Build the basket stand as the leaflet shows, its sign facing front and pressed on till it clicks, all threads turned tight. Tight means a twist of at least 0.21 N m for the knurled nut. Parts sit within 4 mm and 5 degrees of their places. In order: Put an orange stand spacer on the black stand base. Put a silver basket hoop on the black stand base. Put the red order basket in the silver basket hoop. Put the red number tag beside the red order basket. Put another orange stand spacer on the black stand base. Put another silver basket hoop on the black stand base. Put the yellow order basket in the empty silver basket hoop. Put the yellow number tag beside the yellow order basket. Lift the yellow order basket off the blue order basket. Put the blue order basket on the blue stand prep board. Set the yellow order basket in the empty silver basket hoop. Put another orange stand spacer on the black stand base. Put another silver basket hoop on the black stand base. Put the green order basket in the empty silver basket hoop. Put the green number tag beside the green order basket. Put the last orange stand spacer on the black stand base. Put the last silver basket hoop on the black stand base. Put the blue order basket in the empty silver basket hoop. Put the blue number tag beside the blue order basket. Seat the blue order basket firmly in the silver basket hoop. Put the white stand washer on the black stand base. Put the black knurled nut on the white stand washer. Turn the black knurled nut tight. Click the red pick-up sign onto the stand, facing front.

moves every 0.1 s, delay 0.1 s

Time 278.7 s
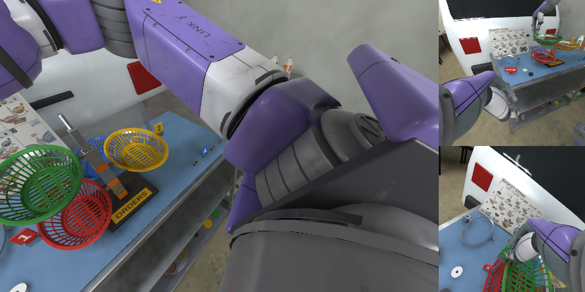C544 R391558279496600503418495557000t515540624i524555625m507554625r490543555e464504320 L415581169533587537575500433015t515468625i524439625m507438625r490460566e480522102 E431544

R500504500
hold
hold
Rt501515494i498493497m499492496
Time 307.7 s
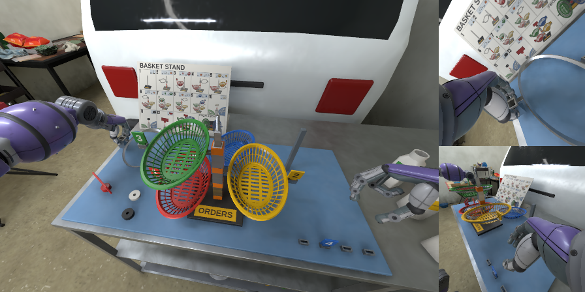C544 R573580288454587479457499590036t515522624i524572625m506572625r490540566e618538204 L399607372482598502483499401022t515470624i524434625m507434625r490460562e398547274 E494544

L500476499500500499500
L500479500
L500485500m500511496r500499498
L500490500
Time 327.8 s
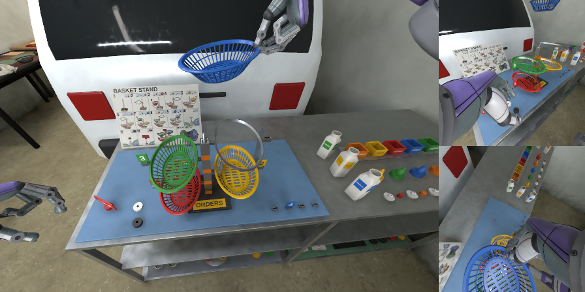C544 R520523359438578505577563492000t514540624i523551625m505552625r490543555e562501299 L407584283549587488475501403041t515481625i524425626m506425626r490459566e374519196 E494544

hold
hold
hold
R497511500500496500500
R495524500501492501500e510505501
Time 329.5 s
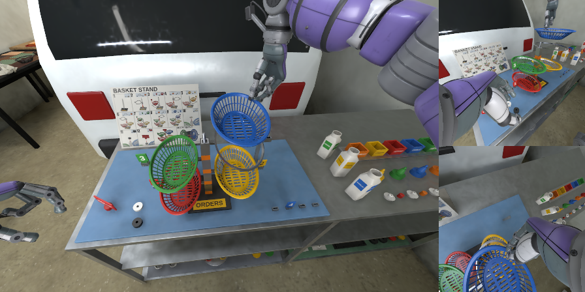C544 R521557359450577460565564541000t514540624i523551625m505552625r490543555e565515303 L407583283549587488475501403041t515481625i524425626m506425626r490459566e374519196 E494544

hold
R500500500
hold
R500502500501501499500
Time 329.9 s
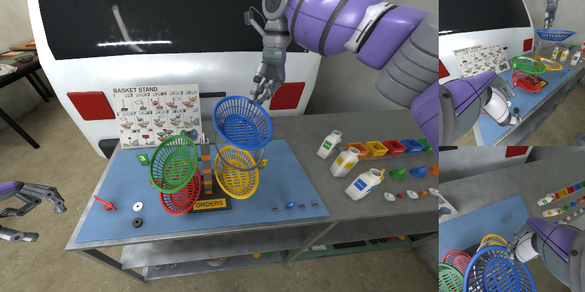C544 R521558359451577458564564542000t514540624i523551625m505552625r490543555e565516303 L407583283549587488475501403041t515481625i524425626m506425626r490459566e374519196 E494544

R499506500504501497500
R498513499507502495500e509499497
R497520498510503492500
R496522498512503490500
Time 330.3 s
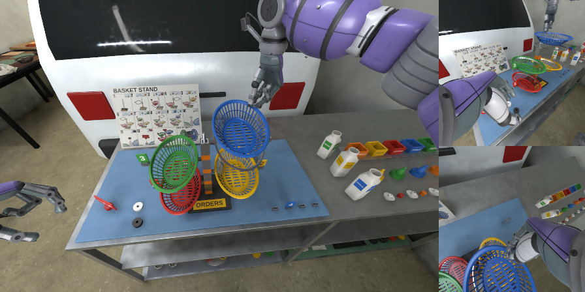C544 R520562359455582466569557545000t514540624i523551625m505552625r490543555e567516302 L407584283549587488475501403041t515481625i524425626m506425626r490459566e373519196 E494544

R496523498513503489500
R496518498513502489500
R496514498511501489500
R497510498510501488500t502528486i495482491m500487492
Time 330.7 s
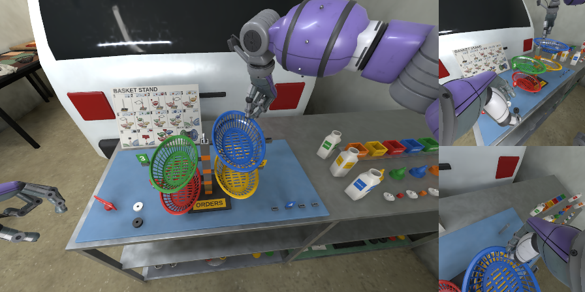C544 R519572359469593484578535552000t513541624i523551625m505553625r490543555e570517302 L407584283549587488475501403041t515481625i524425626m506425626r490459566e373519196 E494544

R497509498511500487500
R497506498509500488500i495481490m501485491
R498505498507500491500i493481490m503483490e492496502
R499503499504500495500e495496501
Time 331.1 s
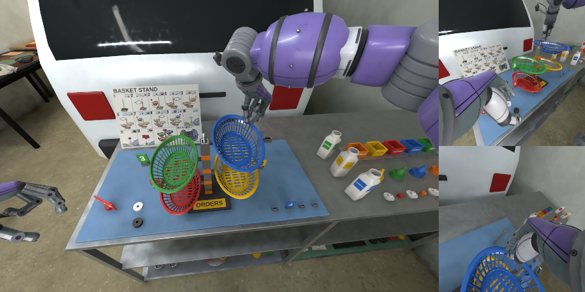C544 R519575359484599496582515555000t512541624i525551626m502553625r490543555e566516303 L407584283549587488475501403041t515481625i524425626m506425626r490459566e373519196 E494544

Rt504527487i494480490m501485491
Rm500486492
hold
Rm501485491
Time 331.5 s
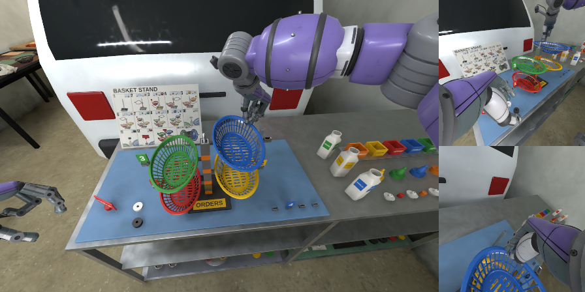C544 R519575359489599500583510555000t512541623i524551626m503553625r490543555e565515303 L407583283549587488475501403041t515481625i524425626m506425626r490459566e373519196 E494544

R499501499500500498500t505527487m503482489
R499501499498499496500
R498500500497499495500i494479489m501484490
R498500500497499495500m499486492
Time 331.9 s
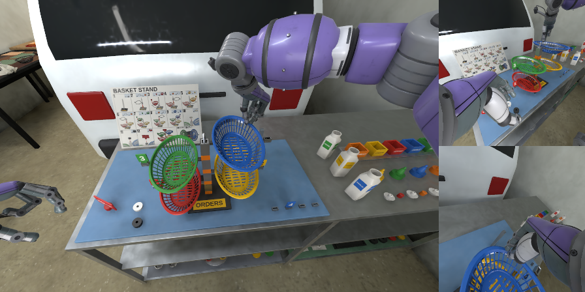C544 R519576359492600498583508555000t513541624i524551626m506553625r490543555e564515303 L407584283549587488475501403041t515481625i524425626m506425626r490459566e373519196 E494544

R499501500498500496500m499487493
R499501500m498488494
R499500500500500499500t506525487i497489495m496489494
Rm497488493
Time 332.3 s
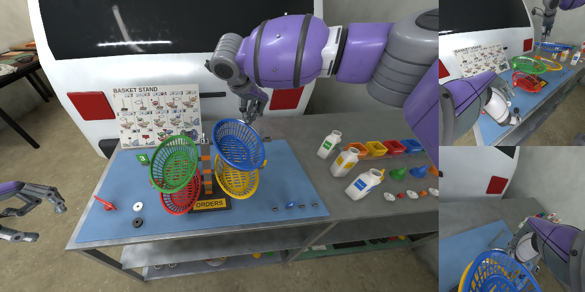C544 R519576359497600495583505555000t512545622i522545623m508552625r490543555e560515304 L407584283549587488475501403041t515481625i524425626m506425626r490459566e374519196 E494544

Ri497491495
Rt505518491i496492496
Rt504514492m502494496
Rt503504498i499498499m502501500r500499503
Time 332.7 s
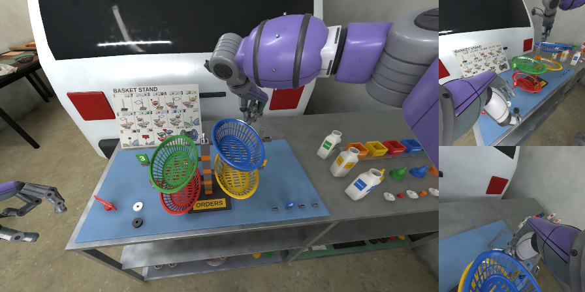C544 R519576359497600495583505555000t513555618i521547624m503544620r490543555e560515304 L407584283549587488475501403041t515481625i524425626m506425626r490459566e373519196 E494544

Rt502484503i504509501m502514504r500497506
Rt501472505i504519502m500521506r500499507
Rt499470505i503518503m500519506r500500507
Rt498469506i503518504r500499505
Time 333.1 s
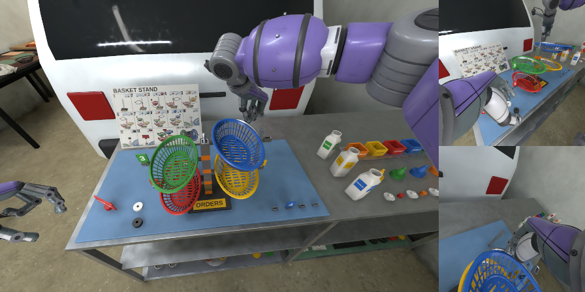C544 R519576359497600495583505555000t516555616i523549622m505544616r490541562e560515304 L407584283549587488475501403041t515481625i524425626m506425626r490459566e373519196 E494544

Rt497469507i504519506m499521510
Rt497471507m499520510
Rt496472507i504516505
Rt499492501i500505500m501509502
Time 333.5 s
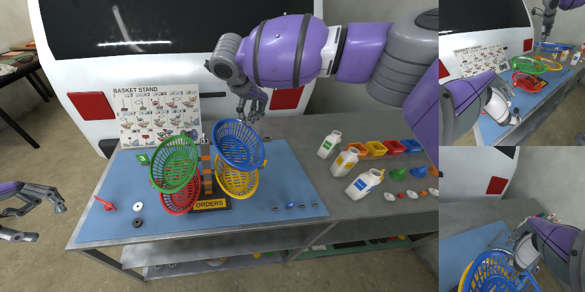C544 R519576359497600495583505555015t514532621i526565627m504560624r490540566e560515304 L407584283549587488475501403041t515481625i524425626m506425626r490459566e373519196 E494544

Rt500497501i499502499
Rt501500501i498501499
Rt501500501i498500499m501501500
Rt501501501
hold
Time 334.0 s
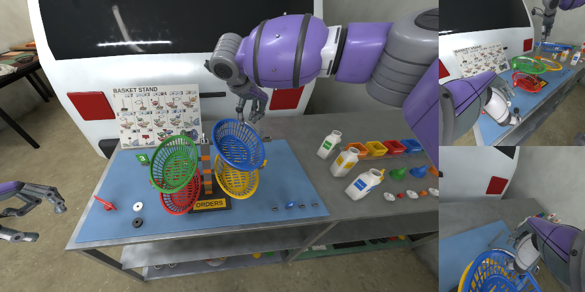C544 R519576359497600495583505555029t513524623i525569627m505569625r490540566e560515304 L407584283549587488475501403041t515481625i524425626m506425626r490459566e373519196 E494544

hold
R501493500t501500501i499500499m501501500
R502485500500499500500
R505480497499498500500
R509480492498495499500
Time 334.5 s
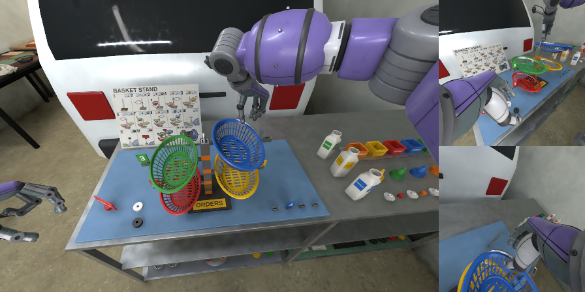C544 R519572359497600495583505556029t514525624i524569626m506569625r490540566e561514304 L407584283549587488475501403041t515481625i524425626m506425626r490459566e373519196 E494544

R518486484496491499500
R526494477493488499500e533492487
R530503473493485499500e539495483
R529508472494484499500
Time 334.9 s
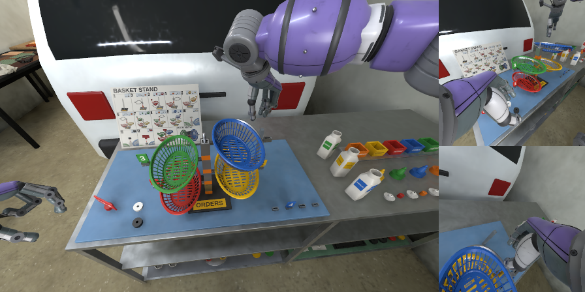C544 R527567352499599489575508565029t514525624i524569625m507569625r490540566e571510299 L407584283549586488475501403041t515481625i524425626m506425626r490459566e374519196 E494544

R529515472495483499500
R527520475497483500500
R524526477499484501500
R522532478501484501500
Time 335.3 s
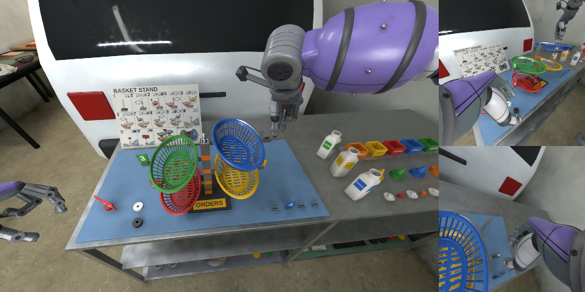C544 R539573340504599483557512582029t514525624i523569625m507569625r490540566e588512291 L407584283549586488475501403041t515481625i524425626m506425626r490459566e373519196 E494544

R520537480503483501500
R518541482505483502500e531521472
R517543482506483503500e529522469
R517544482506483503500e527524467
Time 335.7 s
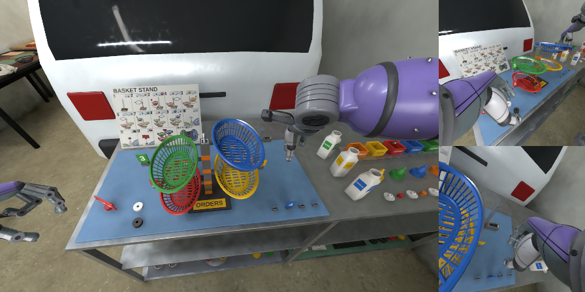C544 R547586332506599488537509592029t514525624i523569625m507569625r490540566e603521279 L407584283549587488475501403041t515481625i524425626m506425626r490459566e373519196 E494544

R518543482506483503500e524521465
R518544482506483503500
R518543482506483503500
R517543483506484503500
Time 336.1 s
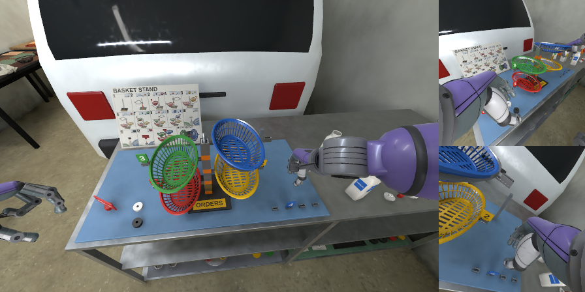C544 R555607323503600499508501600029t514525624i523569625m507569625r490540566e613531264 L407583283549587488475501403041t515481625i524425626m506425626r490459566e373519196 E494544

R513541489504488502500
R507535495502494501500
R503520499501498501500
R501507500
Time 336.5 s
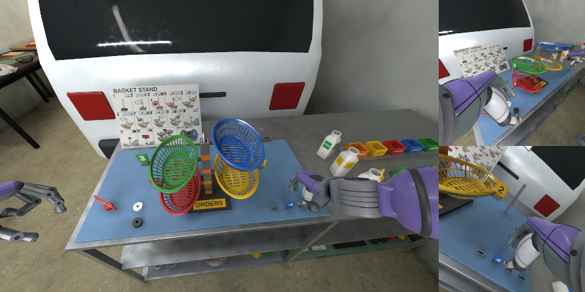C544 R560624318500600505490495599029t514525624i523569625m507569625r490540566e616536257 L407583283549587488475501403041t515481625i524425626m506425626r490459566e373519196 E494544

hold
hold
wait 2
R500500501
R500499502
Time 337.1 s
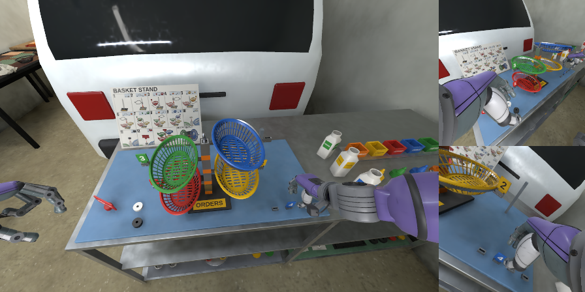C544 R560626318499600506489494599029t514525624i523569625m507569625r490540566e616537257 L407583283549587488475501403041t515481625i524425626m506425626r490459566e374519196 E494544

hold
hold
hold
R500505500t501504500i500495500m500495500
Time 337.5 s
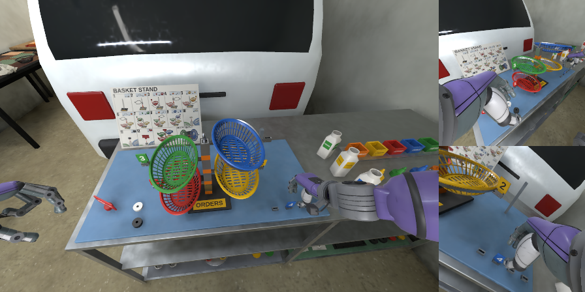C544 R560626319499600506490494599029t514525624i523569625m507569625r490540566e616537258 L407583283549587488475501403041t515481625i524425626m506425626r490459566e373519196 E494544

R500510499e499507501
R500516500501500500500t500504500e498511502
R500519500t500503499m499498499
R499518500t501509498i500495499m499496498r500501498
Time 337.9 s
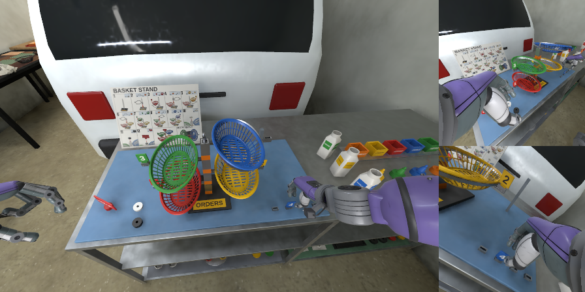C544 R560630319500600506490494599021t515528624i523564625m507565625r490540566e615540258 L407583283549587488475501403041t515481625i524425626m506425626r490459566e374519196 E494544

R499515500t501500500i500499500m500499500r500500501
R500510501t500504499i500497499m500497499r500500499
R501506501t499496501i500502500m500502501r500500501
Ri500502500
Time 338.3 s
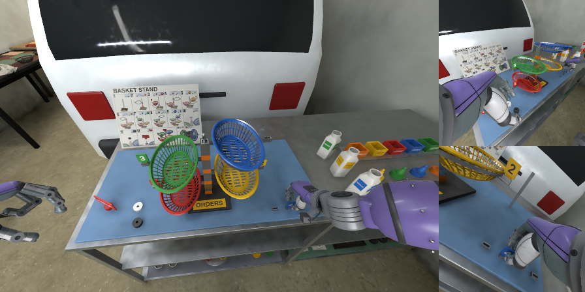C544 R560637319499600507490493599014t516533623i523561625m506562624r490540565e613543261 L407584283549587488475501403041t515481625i524425626m506425626r490459566e373519196 E494544

Rm500502501r500500501
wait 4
R500500499
hold
hold
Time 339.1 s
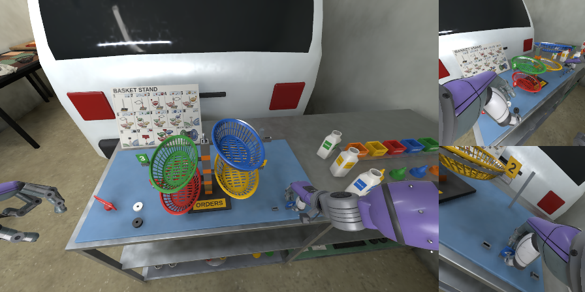C544 R560637319499600507490493599019t515530624i524564625m506564625r490540566e613543261 L407584283549587488475501403041t515481625i524425626m506425626r490459566e373519196 E494544

hold
Rt500504500i500496500m500495500
hold
Ri500496500m500495500
Rt500503500i500496500m500495500
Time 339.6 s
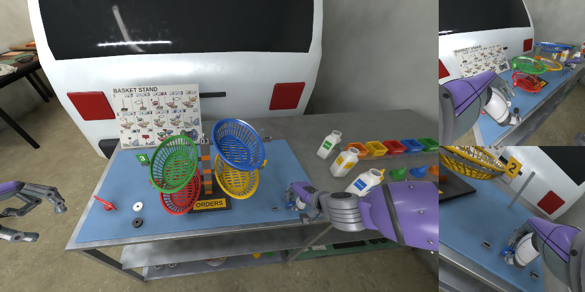C544 R560637319499600507490493599012t515533624i524560625m506560625r490540566e613543261 L407584283549587488475501403041t515481625i524425626m506425626r490459566e373519196 E494544

Rt500503500i500496500m500495500
Ri500496500m500495500
Rt500503500i500495500m500495500
Rt500503500i500496500m500495500
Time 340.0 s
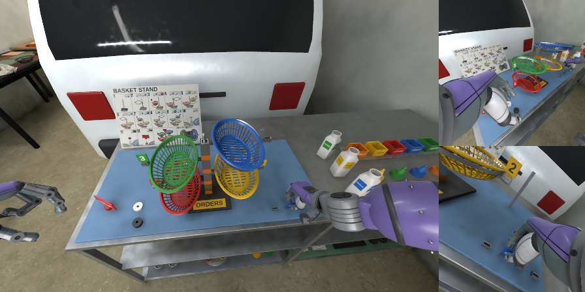C544 R560637319499600507490493599004t515536624i524556625m506554625r490540566e613543261 L407584283549587488475501403041t515481625i524425626m506425626r490459566e373519196 E494544

Rt500503500i500495500m500499500
Rt500504499i499499499m500498498
Rt501512496i499496498m500495497r500500498
Rt502519492i498493496m499490495r500500497
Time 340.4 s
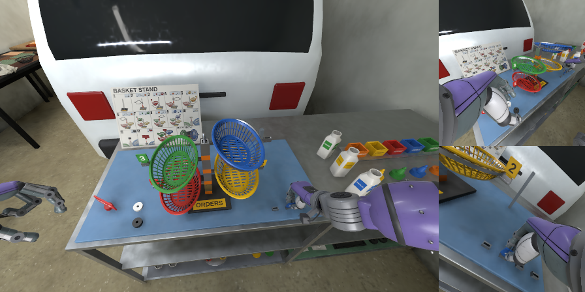C544 R560637319499600507490493599001t515537624i524553625m506553625r490540566e613543261 L407584283549587488475501403041t515481625i524425626m506425626r490459566e373519196 E494544

R500498500t502519492i498491496m499490495
R500494500t502519492i498490496m499489494r500500497
R500487500r500500497
R500481500
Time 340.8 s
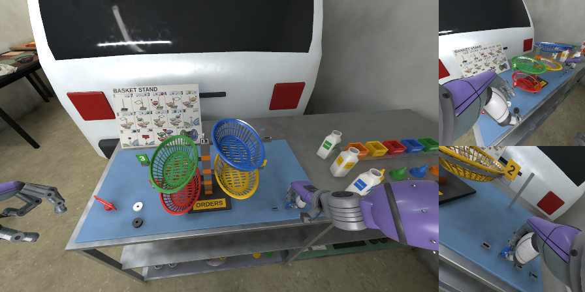C544 R560636319499600507490493599000t515539623i524553625m507552625r490540562e614543261 L407584283549587488475501403041t515481625i524425626m506425626r490459566e373519196 E494544

R500480500r500500497
R500484500500499500500
R500490500r500501497
hold
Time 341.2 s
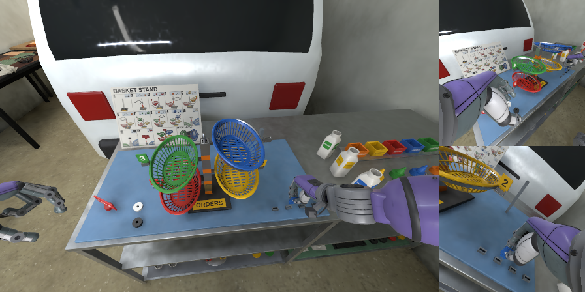C544 R560628319499600507489493599000t515539624i524552625m507552625r490540559e616539257 L407584283549587488475501403041t515481625i524425626m506425626r490459566e373519196 E494544

hold
Rr500501499
hold
R498495501
R494486503r500501499
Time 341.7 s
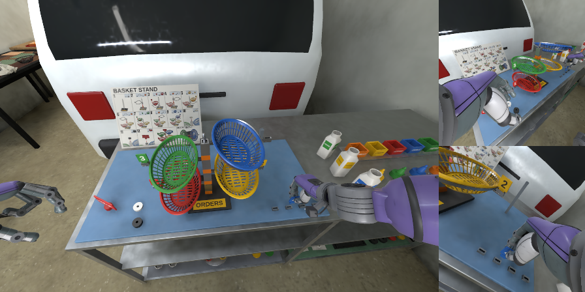C544 R560627319499600507489493599000t515539624i524552625m507552625r490542557e616539257 L407584283549587488475501403041t515481625i524425626m506425626r490459566e373519196 E494544

R490474506
R485463508499500501500
R482456509e499487505
R482453510499500500500
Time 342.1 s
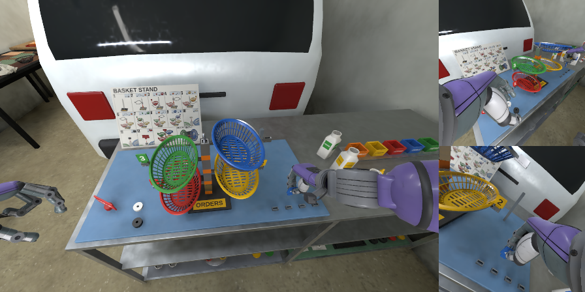C544 R555614322498600506489494599000t515539624i524552625m507552625r490543556e616537256 L407584283549587488475501403041t515481625i524425626m506425626r490459566e373519196 E494544

R483454510499500500500
R484455510498500501500
R485453511499500502500
R486453512499500502500
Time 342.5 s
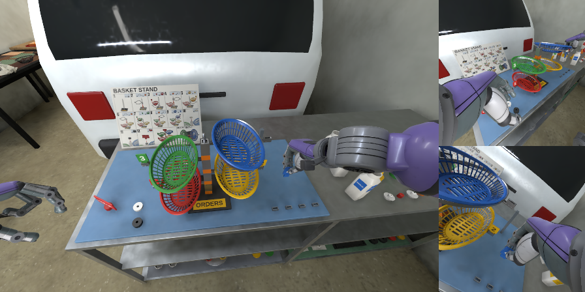C544 R548594326497600504489495599000t515539624i524552625m507552625r490543556e615531260 L407584283549587488475501403041t515481625i524425626m506425626r490459566e373519196 E494544

R487453513499500502500
R488453514e494481512
R486457516500500501500
R479462519
